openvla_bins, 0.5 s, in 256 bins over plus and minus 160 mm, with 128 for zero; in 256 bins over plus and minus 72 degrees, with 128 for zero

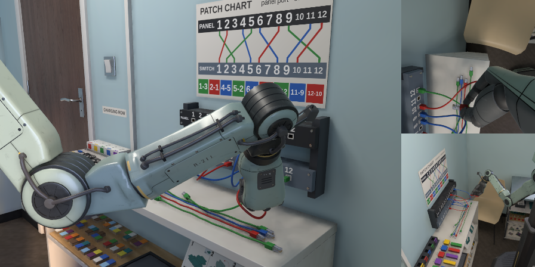R 114 106 751, -15 10 98, 21 98 -7, 0, tips 19 42 149, 22 68 151, 8 53 79, -14 51 70. Base. Camera 411, 0 -98 -20

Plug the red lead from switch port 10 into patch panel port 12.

177 72 174 142 119 142 0 129 133 126 129 123 126 128 128 126 128 128 127 128 128 128
